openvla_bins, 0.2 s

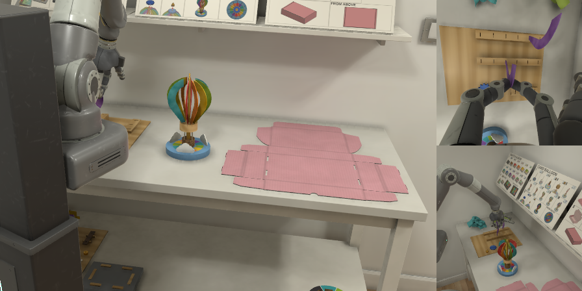R -404 -183 1592, -26 79 55, 18 -52 83, 0, tips 0 -9 174, 30 124 156, 0 11 177, -30 126 156. Base. Camera 666, 5 -91 -41

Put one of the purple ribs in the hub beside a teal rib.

145 116 123 130 122 126 0 128 128 128 128 128 128 128 128 128 128 128 128 128 128 128
